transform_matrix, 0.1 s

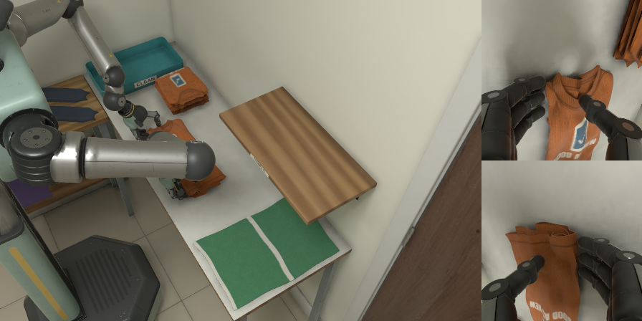R 454 -122 796, 45 0 -89, -89 1 -45, 44, tips 0 -32 145, 23 30 147, 0 30 147, -23 30 147. L 458 186 793, 45 1 -89, 89 0 45, 44, tips 0 32 145, 23 -30 147, 0 -30 147, -23 -29 147. Base. Camera 105 -1028 2130, 33 53 -78, 85 -52 1
right matrix: -0.010 -0.891 0.454 0.454 -1.000 0.011 0.001 -0.122 -0.006 -0.454 -0.891 0.796; gripper: 0.044; thumb: 0.000 -0.032 0.145; index: 0.023 0.030 0.147; middle: 0.000 0.030 0.147; ring: -0.023 0.030 0.147
left matrix: 0.002 0.891 0.454 0.458 1.000 -0.005 0.005 0.186 0.007 0.454 -0.891 0.793; gripper: 0.044; thumb: 0.000 0.032 0.145; index: 0.023 -0.030 0.147; middle: 0.000 -0.030 0.147; ring: -0.023 -0.029 0.147
base: 0.000 0.000 0.000

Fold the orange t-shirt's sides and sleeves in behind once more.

right matrix: -0.010 -0.891 0.454 0.454 -1.000 0.011 0.001 -0.122 -0.006 -0.454 -0.891 0.797; gripper: 0.045; index: 0.023 0.029 0.147
